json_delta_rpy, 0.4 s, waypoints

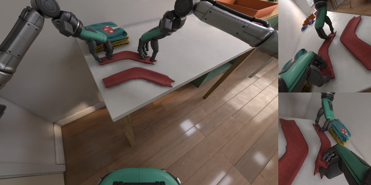R 646 -39 816, 0 0 -100, 51 86 0, 26, tips 15 26 124, 21 68 125, 4 67 125, -12 68 122, -28 69 109. L 640 157 816, 1 -1 -100, -55 83 -1, 28, tips 15 -25 124, 21 -68 125, 4 -68 125, -12 -68 121, -28 -70 109. Base. Head 0 32. Camera 244 0 1087, 60 0 -80, 0 -100 0

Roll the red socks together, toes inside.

{"right": {"position": {"x": 3.7, "y": 4.3, "z": -3.6}, "rotation": {"roll": -0.3, "pitch": 0.3, "yaw": 0.0}, "grip": 0.13, "thumb": {"thumb_x": 0.0, "thumb_y": 6.1, "thumb_z": 0.0}, "index": {"index_x": 0.0, "index_y": -6.8, "index_z": -0.2}, "middle": {"middle_x": 0.0, "middle_y": -8.1, "middle_z": -0.2}, "ring": {"ring_x": 0.0, "ring_y": -9.0, "ring_z": 0.0}, "little": {"little_x": 0.1, "little_y": -8.0, "little_z": 0.0}}, "left": {"position": {"x": 3.8, "y": -5.3, "z": -3.5}, "rotation": {"roll": -0.1, "pitch": 0.1, "yaw": 0.0}, "grip": 0.17, "thumb": {"thumb_x": 0.2, "thumb_y": -5.1, "thumb_z": 0.0}, "index": {"index_x": 0.0, "index_y": 6.6, "index_z": -0.1}, "middle": {"middle_x": 0.0, "middle_y": 6.5, "middle_z": -0.1}, "ring": {"ring_x": 0.0, "ring_y": 6.4, "ring_z": 0.0}, "little": {"little_x": 0.0, "little_y": 8.0, "little_z": 0.0}}, "base": {"forward": -0.1, "left": -0.1, "turn_left": 0.0}}
